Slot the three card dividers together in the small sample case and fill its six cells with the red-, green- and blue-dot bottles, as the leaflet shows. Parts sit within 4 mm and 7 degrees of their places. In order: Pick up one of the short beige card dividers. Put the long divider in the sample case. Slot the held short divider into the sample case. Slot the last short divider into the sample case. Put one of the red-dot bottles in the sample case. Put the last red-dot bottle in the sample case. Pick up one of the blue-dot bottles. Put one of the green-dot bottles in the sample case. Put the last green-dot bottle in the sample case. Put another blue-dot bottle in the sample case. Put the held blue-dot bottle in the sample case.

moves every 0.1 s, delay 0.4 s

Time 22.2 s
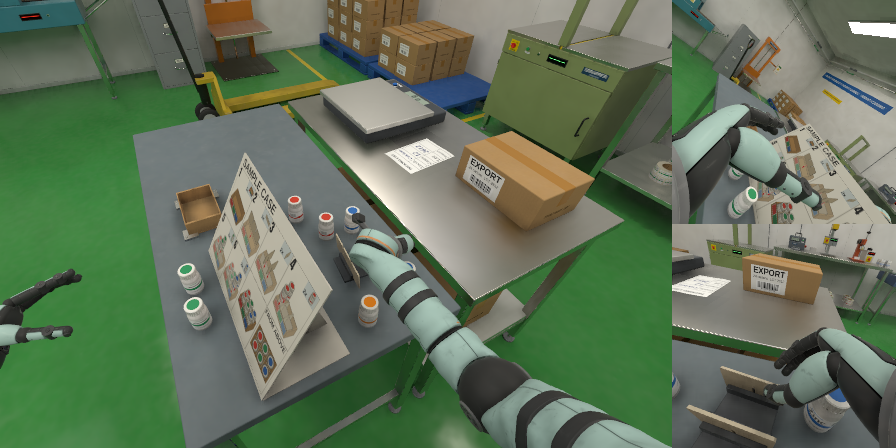C545 R533649384485582555597500526022t513522605i518557606m504557605e551610288 L406599314589499545545498411080t513510603i518411604m503411605e411620212 E495542

Rt500505500i500493500m500494500
Rt500505500i500494499m500494500
Rt500505500m500494500
Rt500502499i500497499m500499499
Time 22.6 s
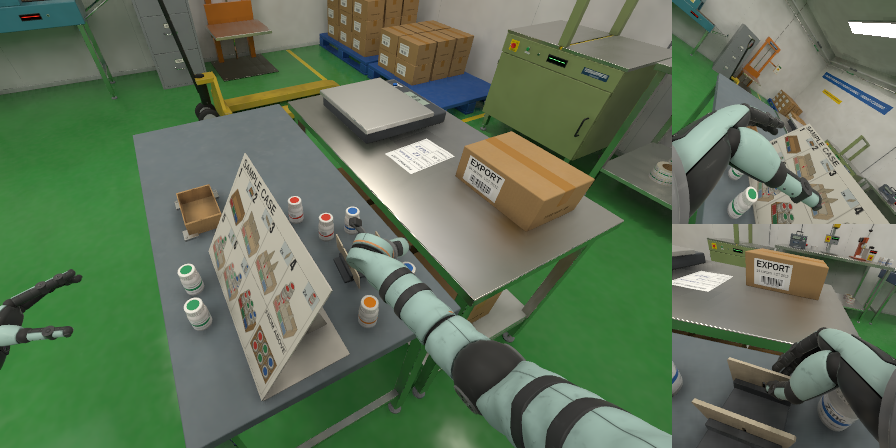C545 R532655387485582556597500526013t513527605i518551606m504552605e549607291 L406599314589499545545498411080t513510603i518411604m503411605e411620212 E495542

R501499499t501514494i499490496m500496497
Rt503526487i498482492m500492495
Rt505532481i497477487m501489494
Rt505531482
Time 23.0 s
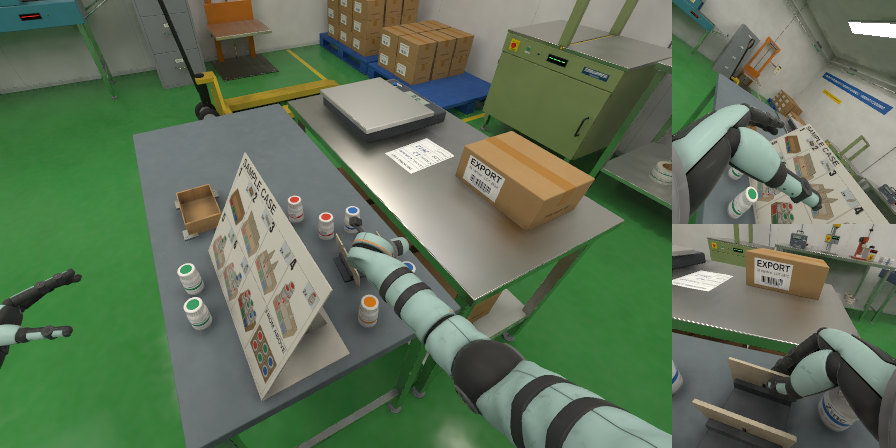C545 R532655387485582556597500526001t513531605i518544606m504546606e549607291 L406599314589499545545498410080t513510603i518411604m503411605e411620212 E495542

Ri497477487
hold
R501497499 L500498499
R500491499 L492493502499497502500
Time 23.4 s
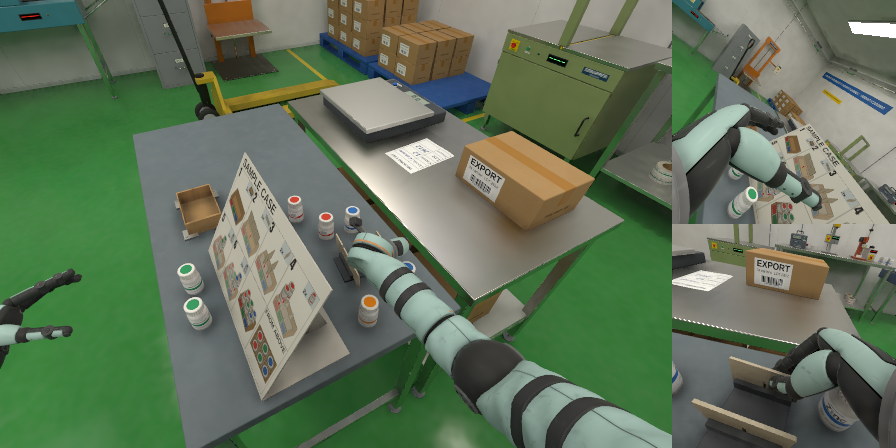C545 R532655387485582556597500526000t513534604i518543606m503545605e549607291 L406599314590499545545498410080t513510603i518411604m503411605e411620212 E495542

R500485499 L483488506498493504500
R501483499 L473483510497490506500
R501482499501498500500 L465478512496489508500
R501481499501493500500 L461475514495488508500e470485513
